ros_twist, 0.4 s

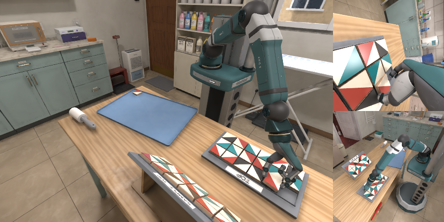R 370 584 39, 53 -1 -85, -23 96 -16, 28, tips 15 17 124, 15 75 125, 6 45 63. Base. Camera 853 616 554, -48 -66 -58, -80 60 -1

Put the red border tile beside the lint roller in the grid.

twist: {linear: {x: 0.000, y: 0.000, z: -0.001}, angular: {x: 0.00, y: -0.01, z: 0.00}}
gripper: {position: 0.014}
thumb: {thumb_x: -0.003, thumb_y: -0.037, thumb_z: 0.008}
index: {index_x: -0.006, index_y: 0.034, index_z: 0.007}
middle: {middle_x: 0.000, middle_y: 0.000, middle_z: 0.000}
cmd_vel: {linear: {x: 0.000, y: 0.000}, angular: {z: 0.000}}
